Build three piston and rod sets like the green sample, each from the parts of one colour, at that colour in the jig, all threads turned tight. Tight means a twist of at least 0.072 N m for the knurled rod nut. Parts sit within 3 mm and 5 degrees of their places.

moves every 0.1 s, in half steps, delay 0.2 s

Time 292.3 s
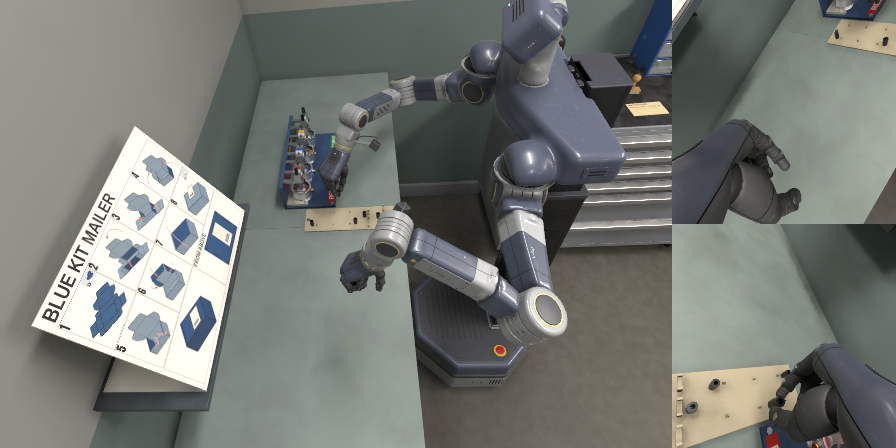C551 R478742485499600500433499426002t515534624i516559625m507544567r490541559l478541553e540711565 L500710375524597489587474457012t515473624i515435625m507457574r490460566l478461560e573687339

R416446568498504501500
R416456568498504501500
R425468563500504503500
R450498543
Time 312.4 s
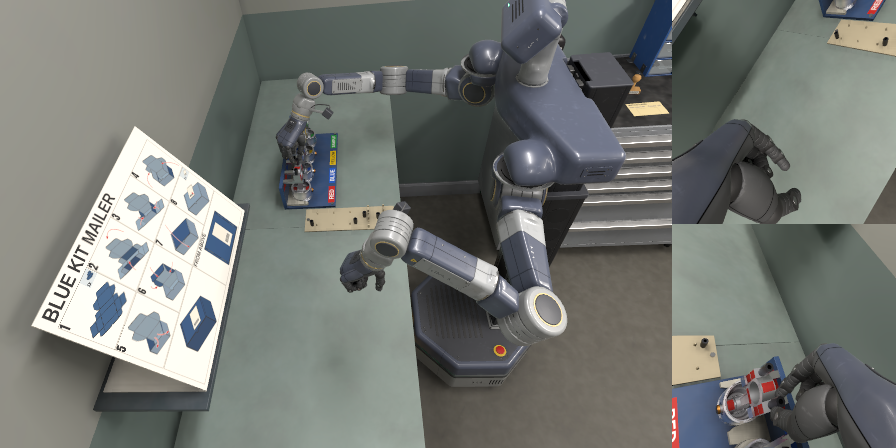C551 R447731510500600500428500430002t514535624i517558626m507545572r491541565l479540557e531699562 L500710375524597489587474457012t515473624i515435625m507457574r490460566l478461560e573687339

Rt497497500i504503500
Rt491501500i509499500
Rt488504500i511496500
Rt490507500i508494499
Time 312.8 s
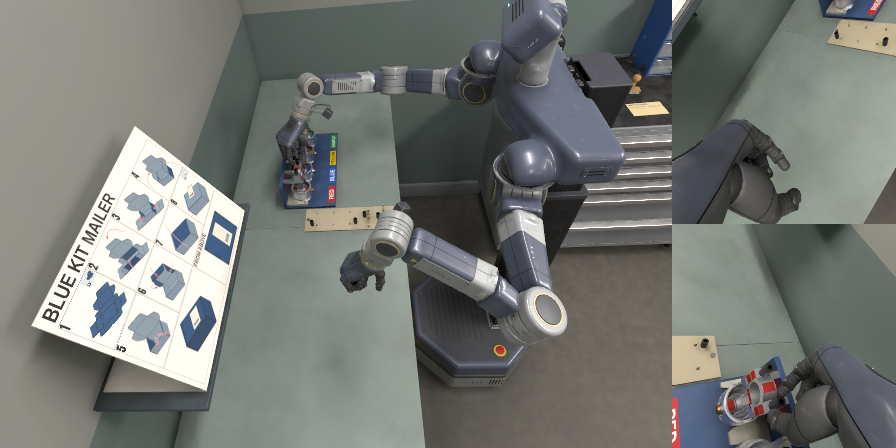C551 R447731509500600500429500430008t515531624i516562626m507545572r491541565l479540557e531699562 L500710375524597489587474457012t515473624i515435625m507457574r490460566l478461560e573687339

Rt497507500i503494499
Rt504508499i498492498
Rt507509499i495491498
Rt508505500i496494499
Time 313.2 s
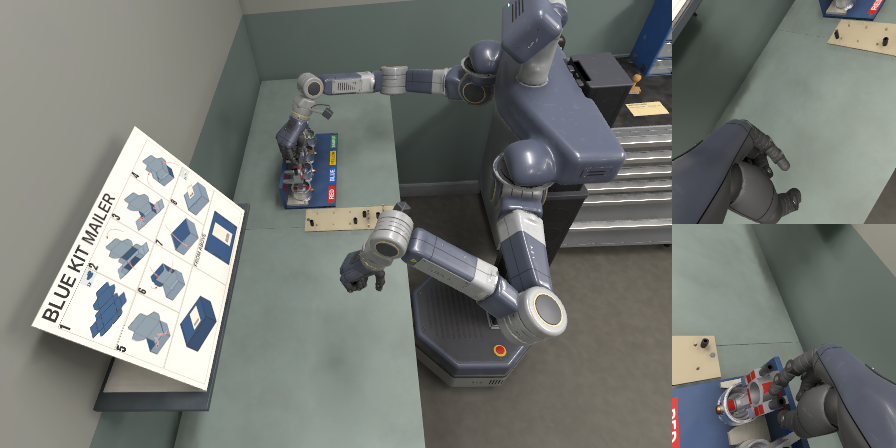C551 R447731509500600500429500430000t503536624i527557625m507545572r491541565l479540557e531699562 L500710375524597489587474457012t515473624i515435625m507457574r490460566l478461560e573687339

Rt507504500
Rt507504499i497496498
Rt508505498
Rt508505498i496495498
